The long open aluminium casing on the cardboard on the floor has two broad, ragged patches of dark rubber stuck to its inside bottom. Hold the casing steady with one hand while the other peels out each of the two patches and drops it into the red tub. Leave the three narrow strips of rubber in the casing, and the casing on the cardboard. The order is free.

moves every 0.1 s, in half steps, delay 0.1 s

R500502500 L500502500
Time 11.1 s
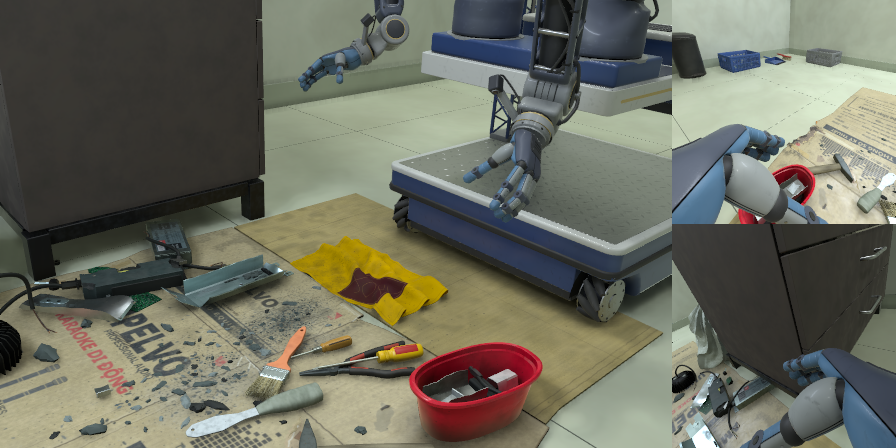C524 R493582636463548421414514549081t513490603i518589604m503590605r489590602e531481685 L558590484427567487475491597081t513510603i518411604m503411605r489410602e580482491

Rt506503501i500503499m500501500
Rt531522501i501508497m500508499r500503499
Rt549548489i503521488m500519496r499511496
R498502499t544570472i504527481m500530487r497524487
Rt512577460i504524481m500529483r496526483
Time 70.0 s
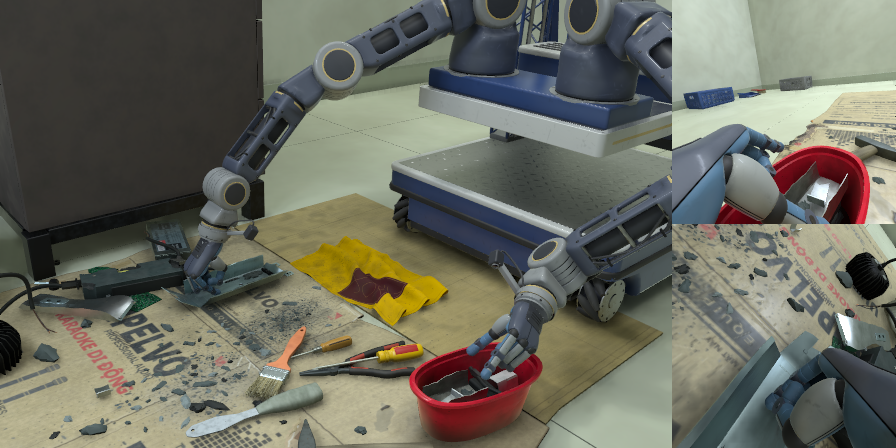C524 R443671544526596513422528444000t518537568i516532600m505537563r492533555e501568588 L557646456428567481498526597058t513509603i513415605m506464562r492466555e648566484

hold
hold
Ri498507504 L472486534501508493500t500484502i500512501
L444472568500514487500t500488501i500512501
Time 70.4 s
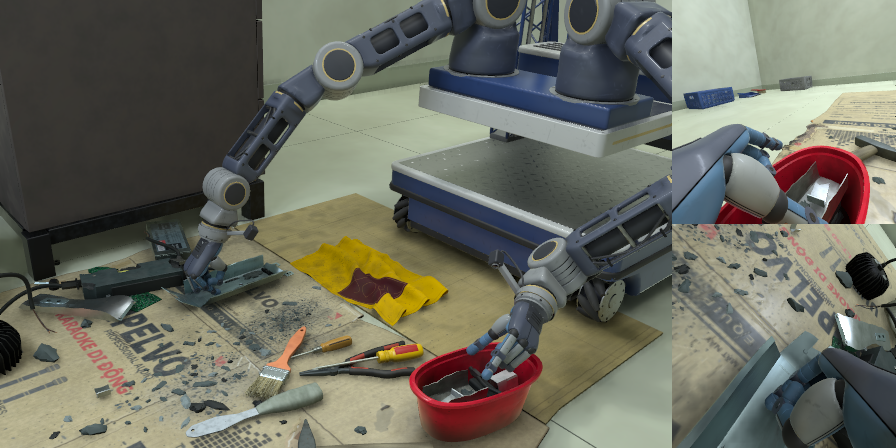C524 R443671544526596513422528444000t518537568i516531600m505537563r492533555e501568588 L557646457429567481499526597061t513511603i513412604m506464562r492466555e648566484

L434474578497516485500t500486501i500513501
Ri499507503 L432482579498518483500t500491500i500511500
L433488582498518483500t500489500i500512500e433492487
Ri498508503 L431494583500518484500t500498500i500502500e428500493
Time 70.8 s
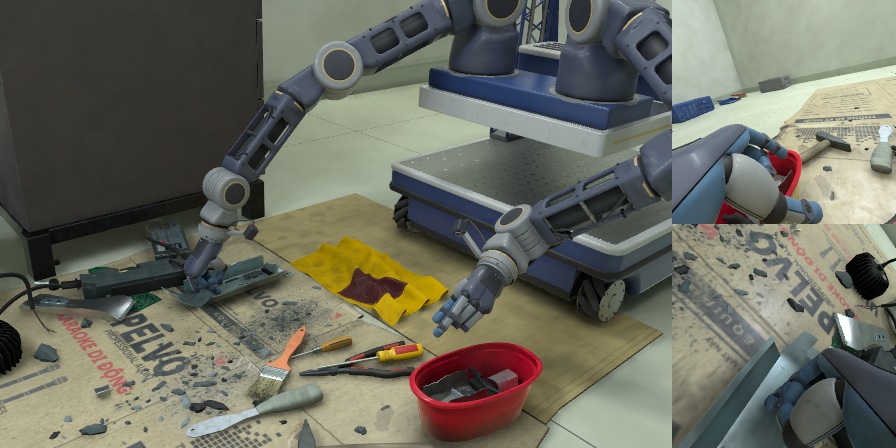C524 R443671543526596513422528444000t518537568i516531600m505537563r492533555e501568588 L542640475435575489515526595035t513494605i513429606m506464562r492466555e636561479

Ri498510504 L431498583500518484500t500489499i500509499m500500499r500500499e420500496
Ri498511504 L430500582497518485500t500499500i500502500m500500501r500499500e413502501
L430506582497518485500t500497500e411506507
L430506582500516484500t500497500i500504500m500500501e409506513
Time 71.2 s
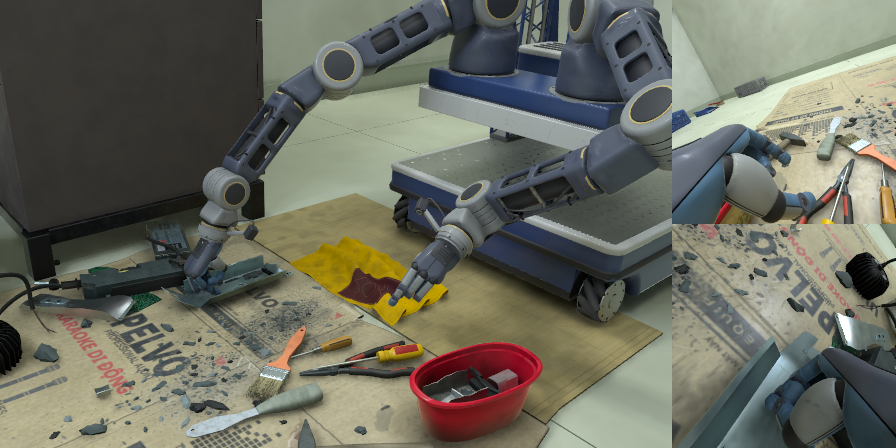C524 R443671544526596513422528444000t518537568i516532600m505537563r492533555e501568588 L527640494444583497531525592024t513487605i513436605m506464562r492466555e618561479

L431508581500516484500t500499500i499500500e395492517
L431512581498518483500t500499500i500499500r500501500e380480526
L430514579497518485500e390486534
Ri498509505 L430514579499518486500e407500540
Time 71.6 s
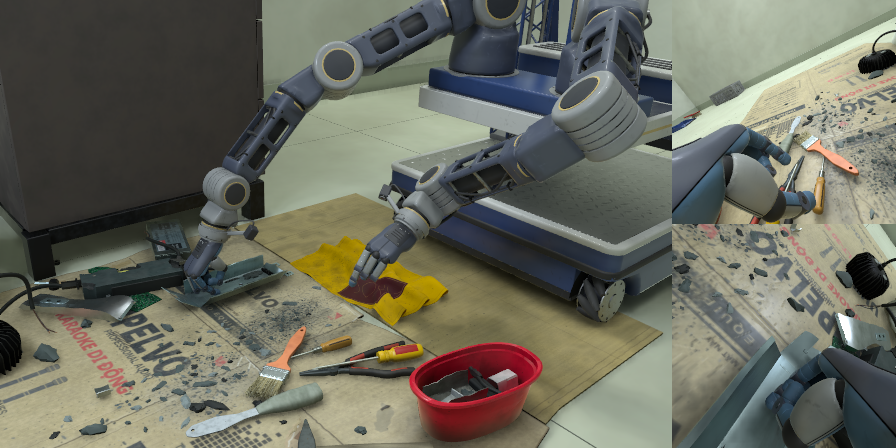C524 R443671544526596513422528444000t518537568i516532599m505537563r492533555e501567588 L514641510453588502544522587023t513486605i512437605m506464563r492466555e595560483

L428518581500518484500e414504545
Ri498508504 L428520578498516483500e416504552
Ri498507503 L428522578498518483500e419504558
L427524577498518483500e413490565
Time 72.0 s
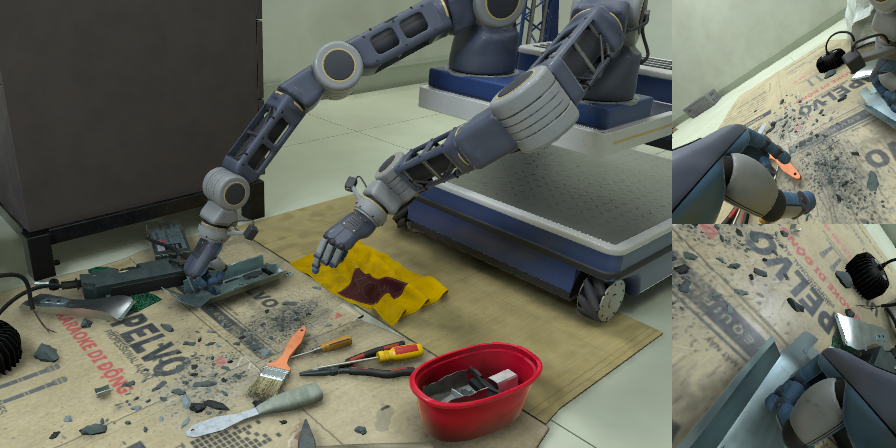C524 R443671544526596513422528444000t518537568i516532600m505537563r492533555e501567588 L497645530466594506559516579024t513486605i513435606m506464563r492467555e575561493

Ri498506503 L428524575500518484500e411482574
L426526574499516486500
Ri499506503 L426530571497516485500
Ri499505503 L427534570498518483500
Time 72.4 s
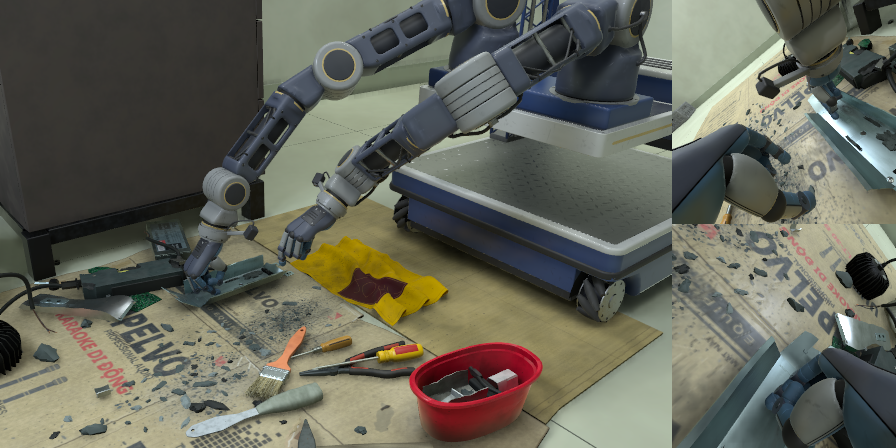C524 R443671544526596513422528444000t518537568i516531600m505537563r492533555e501568588 L481651547478597509570509571024t513486605i513435606m506464563r492467555e556559510

L431534565499516486500e455520587
L437534557499514489500
Ri499505503 L450530542500512490500
L464522528501508493500
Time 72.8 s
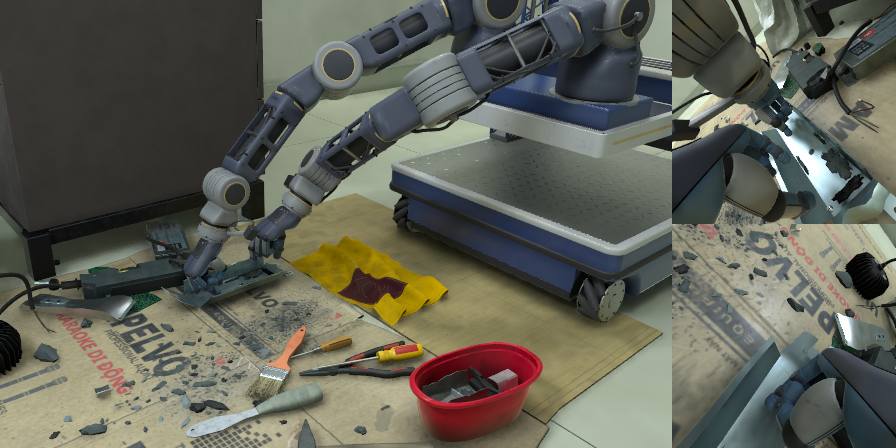C524 R443671544526596513422528444000t518537568i516531600m505537563r492533555e501567588 L466658560490599510579502562024t513486605i513435606m506464563r492467555e545563530

L481514513500504497500
Le495496512
hold
hold
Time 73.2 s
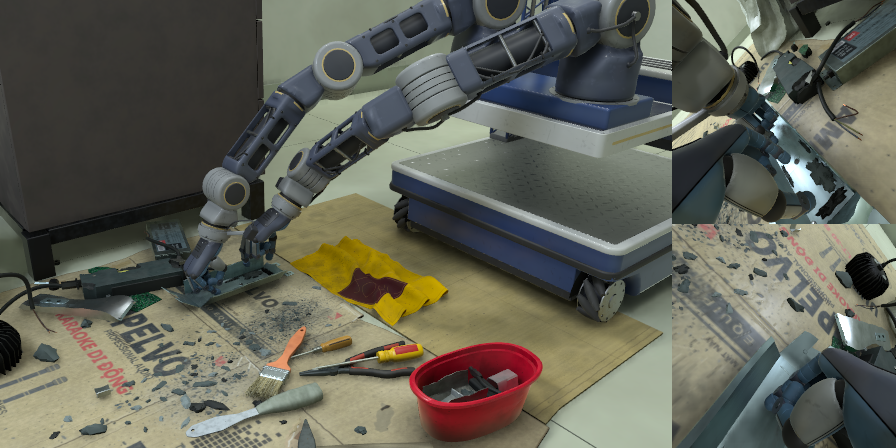C524 R443671544526596513422528444000t518537568i516531600m505537563r492533555e501567588 L463660563493599510580500560024t513486605i513435606m506464563r492467555e543564538

hold
Ri498506503
hold
Ri498507503 L500504497
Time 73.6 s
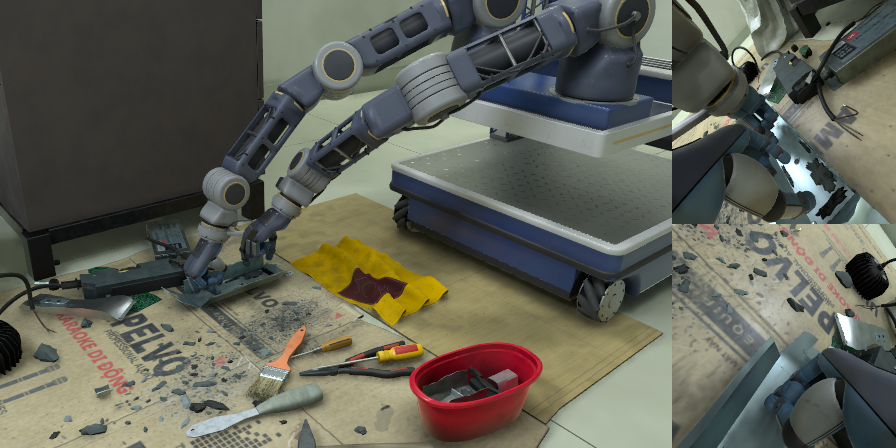C524 R443671544526596513422528444000t518537568i516531600m505537563r492533555e501568588 L463660563493599510580500560024t513486605i513435606m506464563r492467555e542564538

hold
hold
hold
L500502500
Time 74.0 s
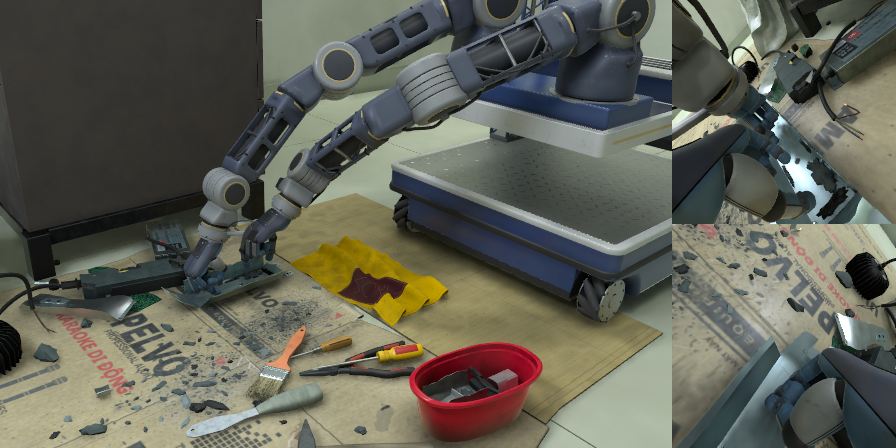C524 R443671544526596513422528444000t518537568i516531600m505537563r492533555e501568588 L463660563493599510580500560024t513486605i513435606m506464563r492467555e543564538

hold
hold
hold
hold
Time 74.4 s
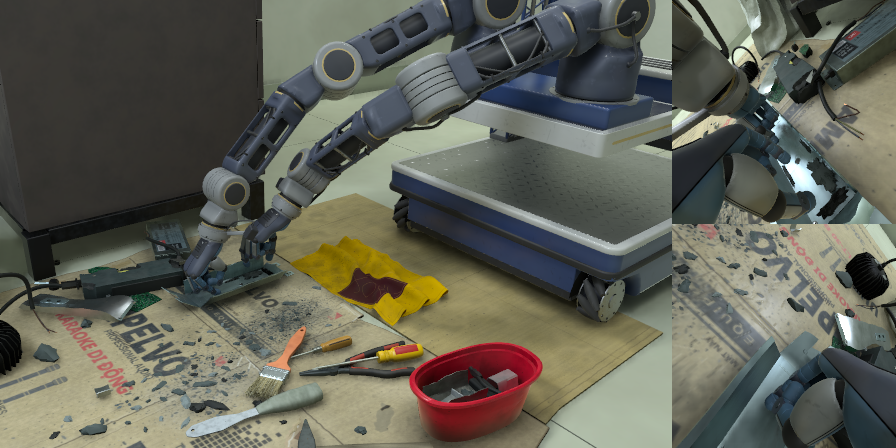C524 R443671544526596513422528444000t518537568i516531600m505537563r492533555e501568588 L463660563493599510580500560024t513486605i513435606m506464563r492467555e543564538

hold
hold
hold
hold
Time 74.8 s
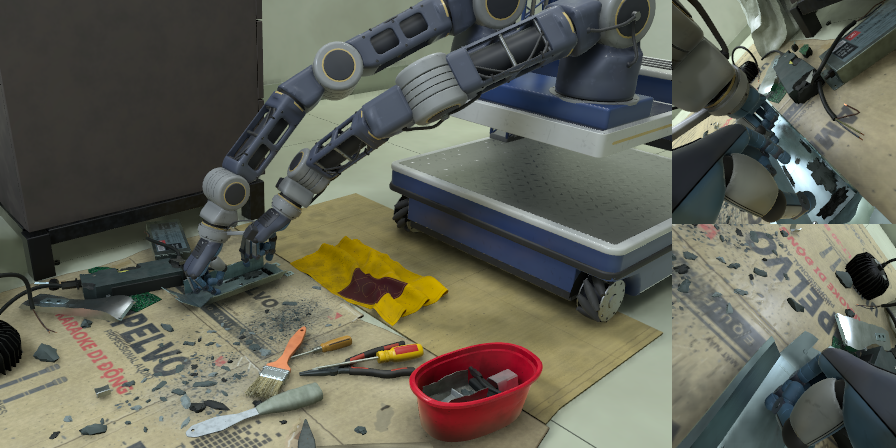C524 R443671544526596513422528444000t518537568i516531600m505537563r492533555e501568588 L463660563493599510580500560024t513486605i513435606m506464563r492467555e543564538

hold
hold
hold
hold
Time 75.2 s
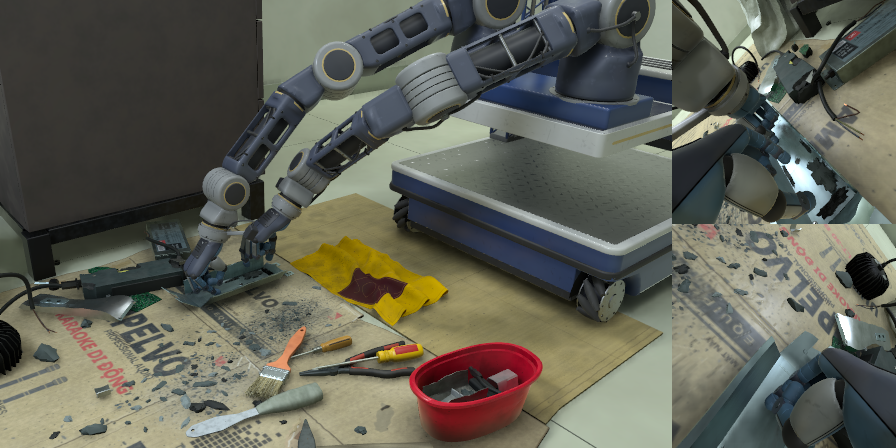C524 R443671544526596513422528444000t518537568i516531600m505537563r492533555e501568588 L463660563493599510580500560024t513486605i513435606m506464563r492467555e543564538

Ri499506503
hold
hold
hold
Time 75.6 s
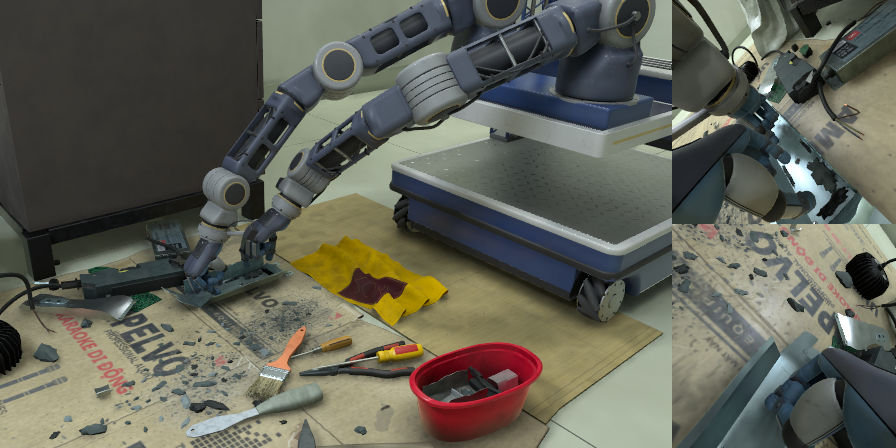C524 R443671544526596513422528444000t518537568i516531600m505537563r492533555e501568588 L463660563493599510580500560024t513486605i513435606m506464563r492467555e543564538

hold
Ri499505503
hold
hold
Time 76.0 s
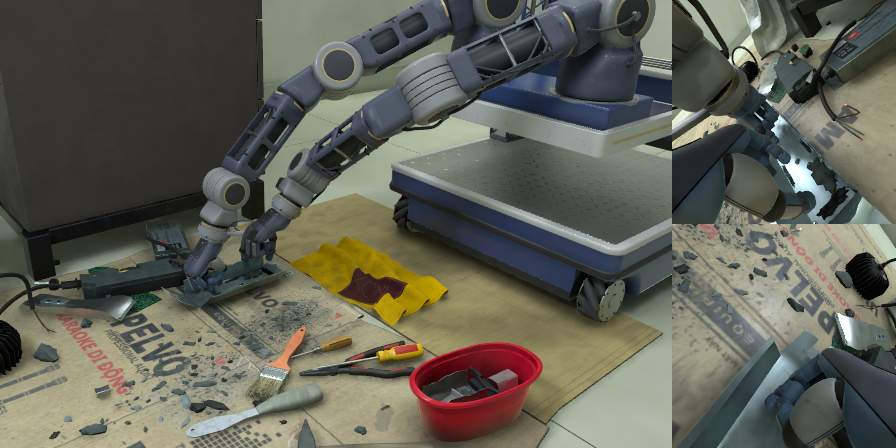C524 R443671544526596513422528444000t518537568i516531600m505537563r492533555e501568588 L463660563493599510580500560024t513486605i513435606m506464563r492467555e543564538

hold
Ri498506503
hold
Ri498507503
hold
